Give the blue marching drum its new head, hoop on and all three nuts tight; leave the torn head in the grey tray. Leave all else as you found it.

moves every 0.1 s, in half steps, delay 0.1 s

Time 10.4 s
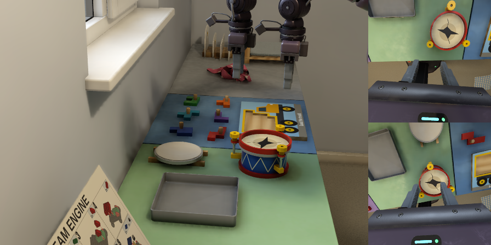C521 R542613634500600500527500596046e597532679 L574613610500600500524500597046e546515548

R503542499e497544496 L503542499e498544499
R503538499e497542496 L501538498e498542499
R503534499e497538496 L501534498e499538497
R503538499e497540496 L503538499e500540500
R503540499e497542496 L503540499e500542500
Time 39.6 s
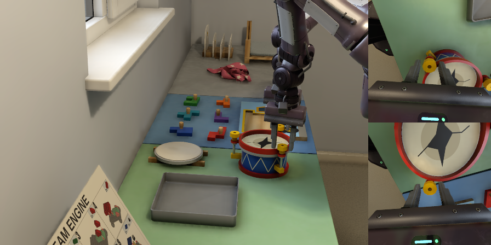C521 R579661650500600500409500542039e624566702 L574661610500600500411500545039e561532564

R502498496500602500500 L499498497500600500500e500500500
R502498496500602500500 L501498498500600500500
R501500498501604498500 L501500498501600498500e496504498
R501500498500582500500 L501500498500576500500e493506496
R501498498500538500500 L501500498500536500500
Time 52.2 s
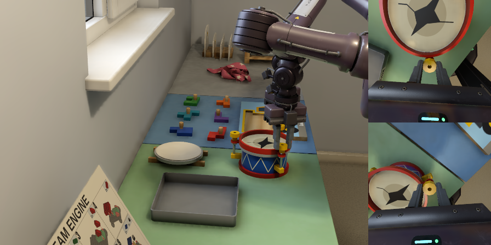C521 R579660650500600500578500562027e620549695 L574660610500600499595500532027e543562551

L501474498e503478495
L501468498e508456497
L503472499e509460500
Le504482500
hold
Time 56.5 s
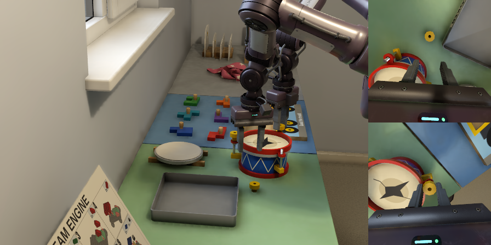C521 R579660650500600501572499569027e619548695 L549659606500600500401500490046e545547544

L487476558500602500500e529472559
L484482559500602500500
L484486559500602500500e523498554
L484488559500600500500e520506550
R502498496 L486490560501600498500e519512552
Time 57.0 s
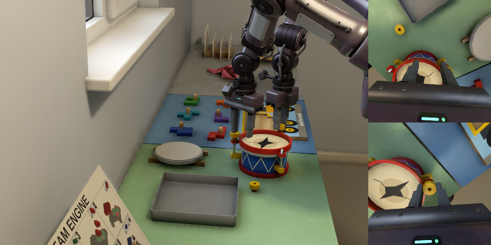C521 R579660650500600501572499569027e619548695 L545654622500600499435500576046e553541558

L486494556502600501500e524508552
L489496546502602501500
L492496530500580500500
L497496510500538500500
L500498500
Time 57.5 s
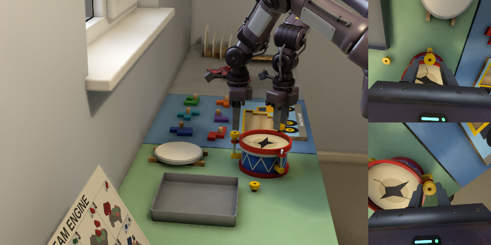C521 R579660651500600501572499569027e619548695 L542653635500600499512501599046e560541571

hold
hold
hold
L502510496500494500500
L504520496500488500500
L504526496500486500500
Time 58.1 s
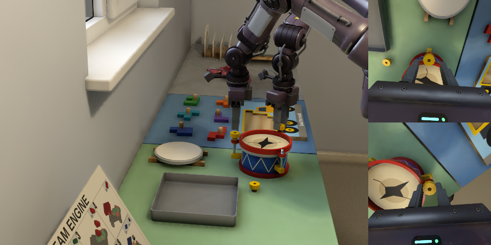C521 R579660650500600501572499569027e619548695 L542654635500600500511500599046e560541571

L504526497502488501500
L501522498502492501500
L501518498
L499510497
hold
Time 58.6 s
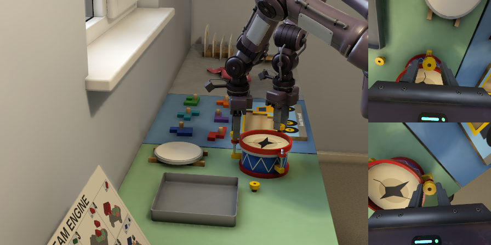C521 R579660650500600501572499569027e619548695 L542660635500600500502500600046e558546572

L502498496
hold
L501498498500500500460
L501498498500500500460
L502498496500500500460
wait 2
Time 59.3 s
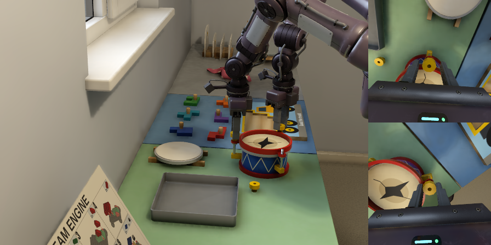C521 R579660650500600501572499569027e619548695 L542661635500600500502500600045e558546572

L501500498500500500469
L501500498500492500500
L501500498500454500500
L501500498500414500500e470540483
L502500496500396500500
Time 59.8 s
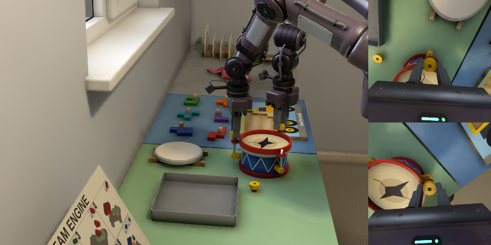C521 R579660650500600501572499569027e619548695 L542661635500600500488500599029e557547572

L502500496500392500500
L502500496500392500500
L504500497500392500500
L504500497500392500500
L502500496500392500500
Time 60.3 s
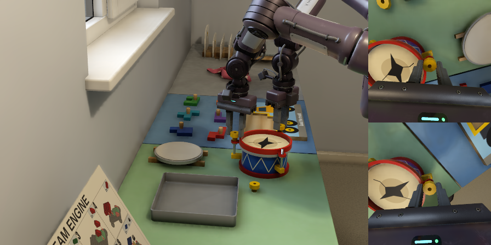C521 R579660650500600501572499569027e619548695 L542661635500600500410500543029e551557568

R499498497497500501500 L501500498502392501500e493526496
L503500499502392501500
L503500499500392500500
L503500499500392500500e497520501
L504500497500392500500e501504503
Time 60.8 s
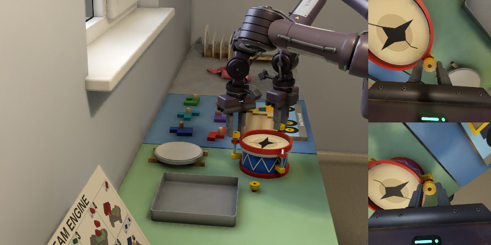C521 R579660651501600501572499569027e620548695 L542660634500600500417500445028e548565565

L504500497500394500500e501504503
L505500498500394500500e501504503
R500498496 L504500500500392500500e501502503
L504500500500392500500e502506505
L504500500500392500500e504500506
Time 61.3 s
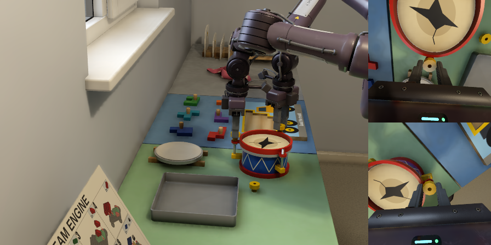C521 R579660651501600501572499569027e620548695 L542660634500600500503500400028e547566565

L504500500500392500500e501504503
L504500500500392500500e501504503
L504500500500394500500e501502503
L504500500500394500500e501504503
L504500500500392500500e501504503
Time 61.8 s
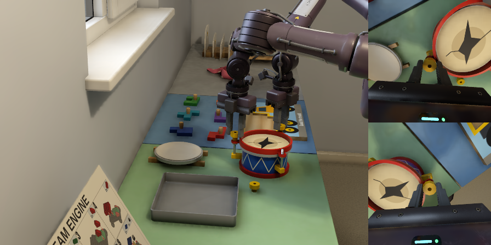C521 R579660650501600501572499569027e619548695 L542660634500600500587500451028e547566565

L503500499500392500500e501504503
L503500499500392500500e503498504
L503500499500392500500e503496504
L503500499500392500500
L503500499500400500500e496518498
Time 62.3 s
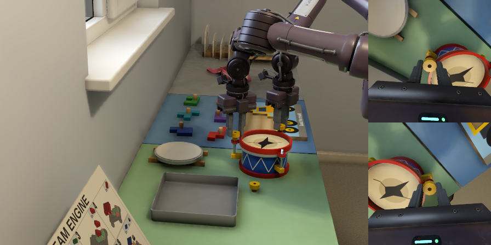C521 R579660650501600501572499569027e620548695 L542660634500600500587500549028e547566565

L504500497500438500500
L504500497500478500500
hold
hold
R499498497497500501512 L501500498500500500511
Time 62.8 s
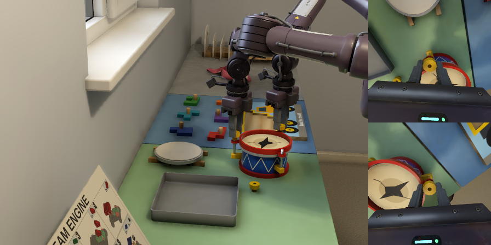C521 R579660650501600501572499569027e619548695 L542660634500600500554500584028e547568564

hold
hold
hold
hold
L502498496
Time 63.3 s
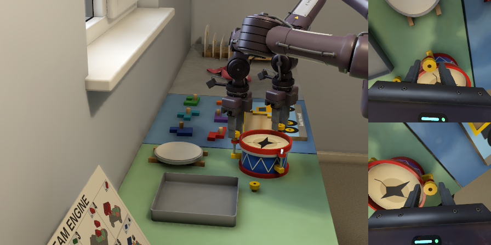C521 R578660650500600500572500569039e620548695 L542661635500600500554500584039e547568564

R504498497500506500500 L502498496500508500500
R504498497502544501500 L502498496500546500500
R502500496502586501500 L501498498502586501500
R501500498500604500500 L501496498502604501500e509470509
R501498498500606500500 L501498498500606500500
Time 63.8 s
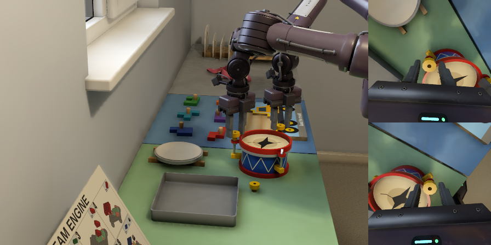C521 R579660650500600500594500533039e620550696 L542661635500600500585500553039e547566565

R503498499500608500500e500516504 L501498498500606500500
R501498498500608500500 L502498496500608500500
R501498498500606500500 L502498496500608500500
R502500496500608500500 L502498496500606500500e517470515
R502500496500608500500 L501498498500606500500
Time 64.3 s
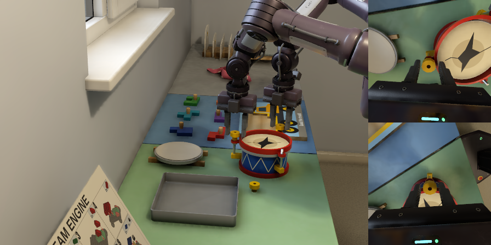C521 R579660650500600499578499437039e622555699 L542660635500600500590500456039e550558567

R501498498502606501500e500514504 L501498498500608500500
R501498498502608501500 L501498498500608500500e511486510
R500498496500608500500 L502498496502606501500e501500503
R502500496500608500500 L500500496501606498500e500502500
R501498498500606500500 L499500497500608500500e499508502
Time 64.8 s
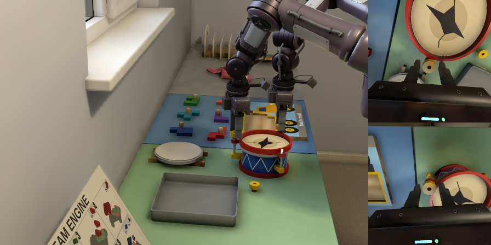C521 R579660650500600500487500401039e623560700 L542660634500600500509500400039e553552570

R501498498500606500500 L501498498500608500500e501504503
R501498498500608500500 L504498497500606500500e501502503
R502500496500608500500 L502498496500606500500e501502503
R501500498500608500500 L502498496500608500500e501502503
R501498498501606498500 L501498498500608500500e503500504
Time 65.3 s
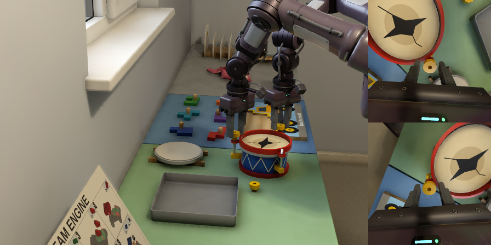C521 R579660650500600500409500459039e624564702 L542660634500600499421500439039e554552570

R501498498501606498500e496506498 L501498498500608500500e499504502
R501498498502608501500e496492496 L501498498500608500500e499506502
R501498498502608501500 L501500498500608500500e499506502
R502498496500608500500 L502500496500606500500e499504502
R502500496500608500500e500506500 L502498496501606498500e501500503
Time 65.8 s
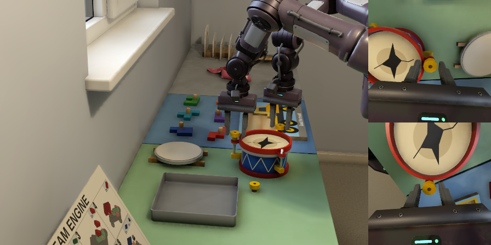C521 R579660650500600500417500556039e623564702 L542660635499600500407500536039e554552570

R501500498500608500500e497492496 L501498498500608500500e503500504
R501498498500600500500 L501498498500600500500e501504503
R501496498500562500500 L501498498500562500500
L501498498500522500500
hold
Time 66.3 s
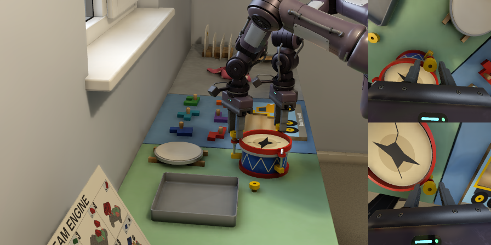C521 R579660650500600500481500598039e623565702 L542660635500600500460500592039e554551570

R502500496500500500500
hold
hold
R501498498500500500461 L502500496500500500461
hold
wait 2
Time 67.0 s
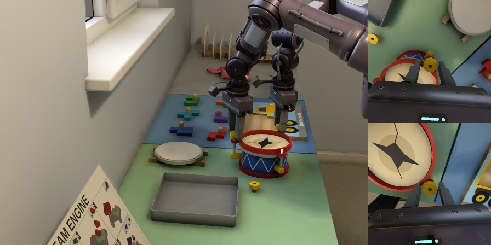C521 R579660650500600500481500598039e623565702 L542661635500600500460500592039e554551570

hold
hold
R501498498502492501500 L502498496500492500500
R501498498502454501500 L501498498500454500500
R501498498500414500500e496486496 L501498498502414501500
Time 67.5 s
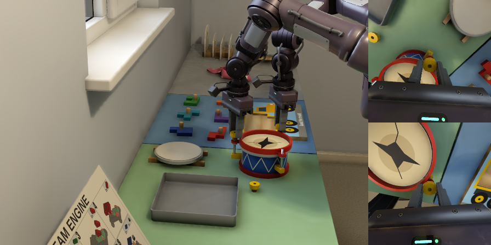C521 R579660650500600500474500597028e623565702 L542661635500600500453500589029e554551570

R501498498500398500500 L502498496502396501500
R502498496502394501500 L502498496500394500500
R502498496500392500500e496484496 L501498498500394500500
R502498496500392500500 L501498498502394501500
R501498498500392500500 L501498498502392501500
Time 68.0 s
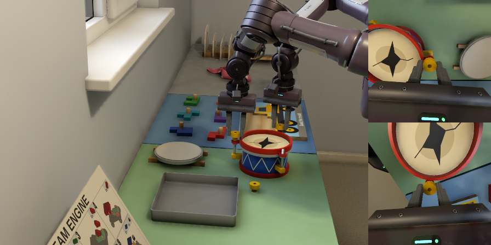C521 R579660650500600500406500533028e623561701 L542660635500600500401500511029e550559567

R501498498500394500500e495484493 L502498496500392500500
R501498498500394500500 L503498499500394500500e497520501
R500498496500392500500 L503498499500392500500
R500498496500392500500 L504498500499392502500e501506503
R499498497500392500500 L505498498500392500500e504498506
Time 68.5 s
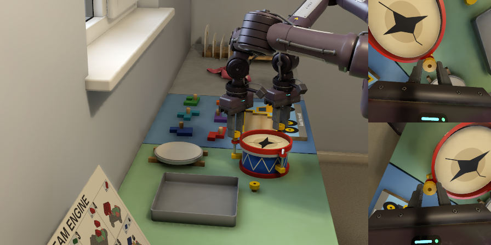C521 R579660650500600500422500438028e622557699 L542660634500600500439500421029e547566565

R499498497500394500500 L505498498500394500500e504498506
R500498496500394500500 L505498498500394500500e505496509
R500498496500392500500e496494496 L504498500500394500500e503500508
R497498496499392502500 L504498500500394500500e504500506
R497498496499394502500 L504498500500394500500e504500506
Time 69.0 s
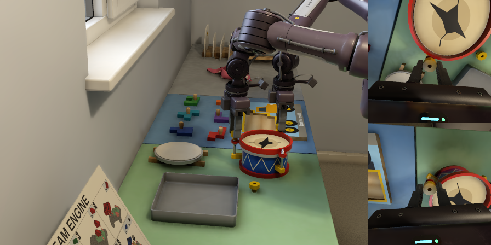C521 R579660651500600500512500401028e621553698 L541660634500600500535500406029e547565565

R497498496500392500500e495498497 L505498498500392500500e502506505
R497498496500392500500e499514506 L505498498500392500500e502504505
R497498496498394499500 L504498500500394500500e501502503
R500498496498394499500 L504498500500394500500e502504505
R500498496498392499500e499508502 L504498500500392500500e504500506
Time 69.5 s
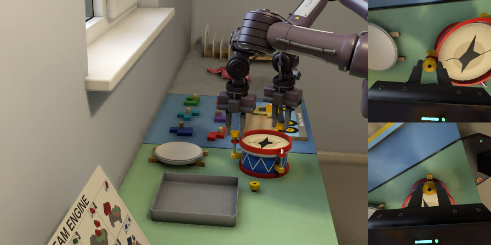C521 R579660651500600500590500457028e621553698 L542660634500600500598500480029e547566565

R500498496498392499500 L504498500500392500500e501504503
R499498497498394499500 L504498500500394500500e504500506
R499498497500392500500 L503498499500394500500
R499498497500400500500 L504498497500400500500e499518502
R499498497500438500500 L502498496500436500500
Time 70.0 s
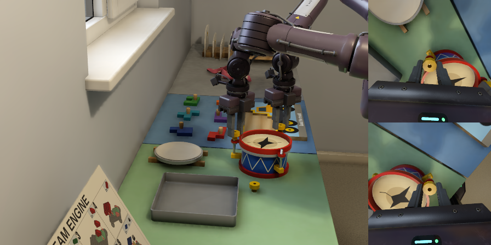C521 R579660650500600500584500554028e621551697 L542660635500600500569500572029e547567565

R499498497500478500500
hold
hold
R501498498500500500511 L504498497500500500510
hold
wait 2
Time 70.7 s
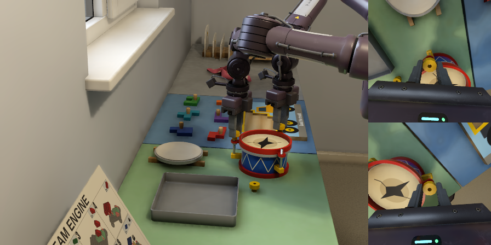C521 R579660650500600500573500568029e621550696 L542660634500600500554500584029e547568564

hold
hold
R502500496500508500500 L499498497500508500500
R502500496500544500500 L499498497500544500500
R501498498502580501500 L501498498502582501500
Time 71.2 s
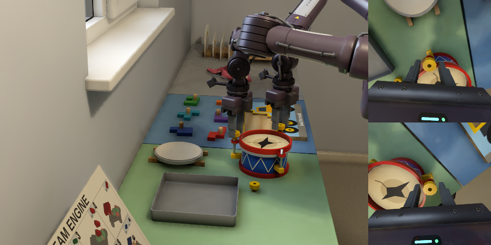C521 R579660650500600499577500563039e621550696 L542660635500600500560500580039e547568564

R501498498502598501500 L501498498502602501500e507474508
R502498496500600500500 L502500496500604500500
R501498498500602500500 L502498496500604500500
R503500499500602500500e502516505 L502498496500606500500e513472513
R502498496500600500500 L502498496500606500500
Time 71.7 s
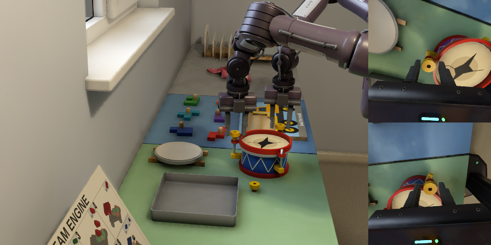C521 R579660650500600500597500476039e622555699 L542660635500600500600500497039e549561566

R502498496500600500500 L501498498500604500500
R501498498500602500500 L501498498500604500500e517472515
R501500498500602500500 L501498498500604500500
R501498498502602501500e499512502 L500498496500604500500e511484510
R502498496500602500500 L502498496500604500500e504496504
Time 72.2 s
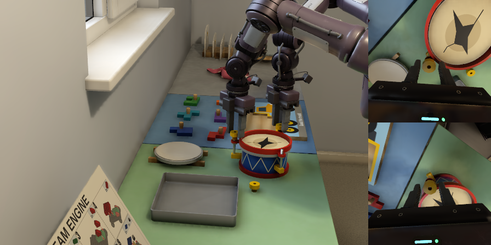C521 R579660650500600499537499407039e623559700 L542660635500600499552499415039e553553569

R500498496500600500500 L502498496500604500500e503500504
R501500498500600500500 L501500498500606500500e503500504
R501498498500602500500 L501500498500606500500e501502503
R501498498500602500500 L501498498500604500500e499504502
R501500498500600500500 L502498496501604498500e501502503
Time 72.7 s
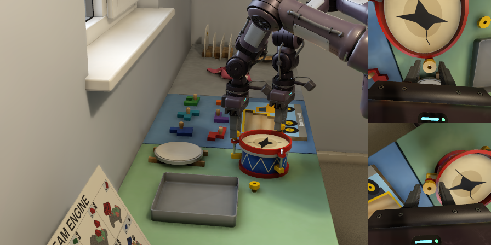C521 R579660650500600499445499417039e624562702 L542660635500600499457499410039e554552570

R501500498501600498500 L502498496501604498500e501502503
R502498496501602498500 L501498498500604500500e501504503
R502498496502602501500e495498497 L501498498500606500500e497508501
R501498498502602501500e496490496 L502500496500606500500e497508501
R501498498500600500500 L502500496500604500500e501502503
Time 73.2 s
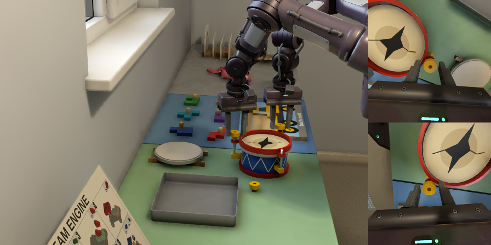C521 R579660650500600500400500497039e623565702 L542660635500600499401500487039e554552570

R502498496500600500500 L501498498500604500500e503500504
R501498498500602500500e498506499 L501498498500606500500e501502503
R501498498500602500500e497492496 L501498498500606500500e499504502
R501498498500594500500 L501498498500598500500
R502498496500558500500 L500498496500560500500
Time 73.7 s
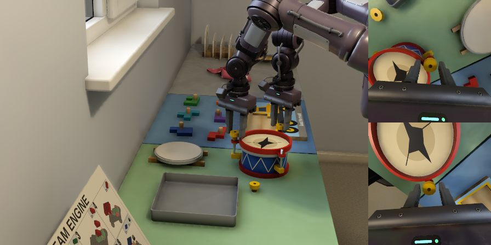C521 R579660650500600500440500580039e623564702 L542660635500600500434500575039e554552570

R503500499500522500500 L502498496
L501498498501502498500
hold
hold
R502498496500498500461 L502500496500500500461
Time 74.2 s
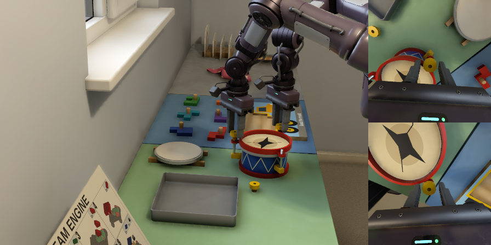C521 R579660651500600500455500589039e624565702 L542660634500600500449500586039e554550570

hold
hold
hold
hold
hold
R501498498500494500500 L503498499502492501500
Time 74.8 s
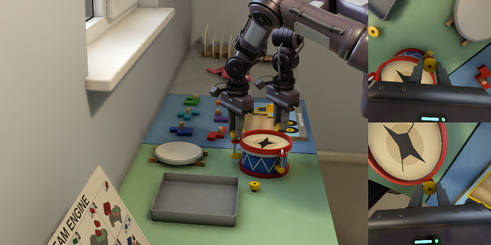C521 R579660650500600500454500589027e624565702 L542660634500600500449500586027e554550570

R501498498500458500500e496490496 L503498499502456501500
R499498497500418500500 L501498498500418500500
R499498497500400500500 L501498498500402500500
R500498496500398500500e494484495 L501498498502398501500
R502498496500398500500 L504498497500396500500
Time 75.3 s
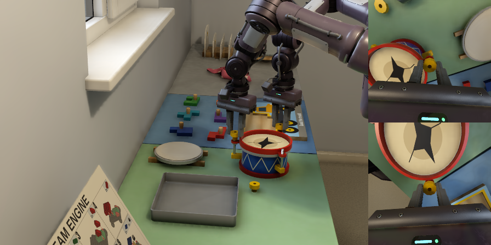C521 R579660651500600500417500555027e623563701 L542660635500600500413500550027e552554568

R502498496500396500500 L504498497500396500500
R502498496500396500500e493488492 L504498497499398502500
R499498497500398500500 L503498499500398500500
R499498497500398500500e493484492 L503498499500398500500
R500498496500396500500 L504498497500396500500e497518501
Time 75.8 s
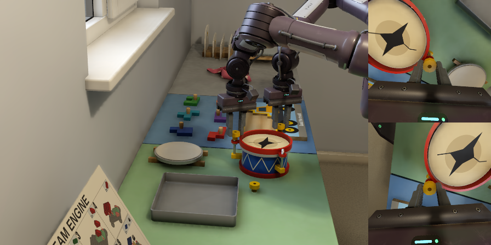C521 R579660651500600500407500463027e622559700 L542660634500600500410500456027e548563565

R500498496500396500500 L504498497500396500500e501506503
R500498496500398500500 L505498498500398500500e502504505
R500498496500398500500 L505498498500398500500e502506505
R499498497500396500500 L504498500500398500500e501504503
R499498497500396500500 L504498500500398500500e504500506
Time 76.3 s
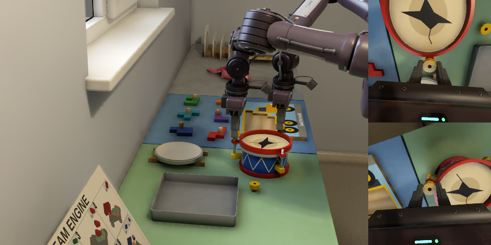C521 R579660650500600500479500402027e622554698 L542660634500600500486500401027e547565565

R499498497500398500500e496500498 L504498500500398500500e504504506
R499498497500398500500 L504498500500398500500e502504505
R499498497500398500500 L504498497500398500500e502504505
R499498497500398500500e497504501 L504498497500398500500e504500506
R500498496500396500500e500514504 L504498497500398500500e505498509
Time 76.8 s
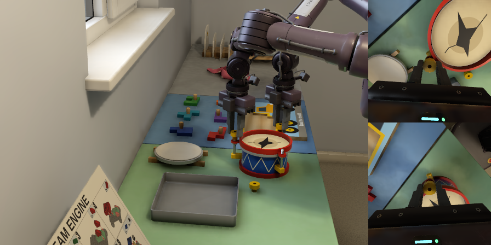C521 R579660651500600500569500427027e621551697 L542660634500600500574500433027e547566564

R499498497500396500500 L503498499500398500500e502504505
R499498497500398500500 L503498499500398500500e504500506
R499498497500398500500e499508502 L502498496501396498500e502500505
R499498497500404500500 L504498497501404498500e501502503
R499490497499440502500 L503490499500440500500
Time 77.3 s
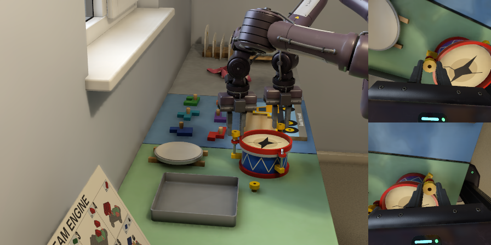C521 R579660650501600500599499516027e621552697 L542660634500600500597500523027e548565565

R501478498 L503480499
R502468496500498500500 L504468497e504474500
R502466496 L502466496e507462499
R502478496 L500478496e506476501
hold
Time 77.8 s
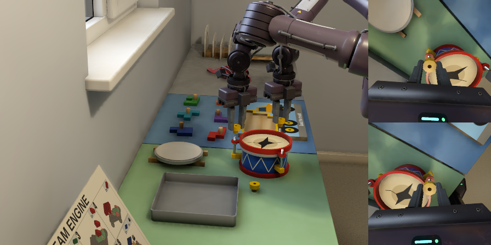C521 R579654650500600500591500542027e623549697 L542654635500600500588500548027e548560565

L501498498
hold
R498498499500506500500 L498498495500506500500
R484498501500540500500 L490498484500540500500
R464500505500576500500 L479502474500576500500
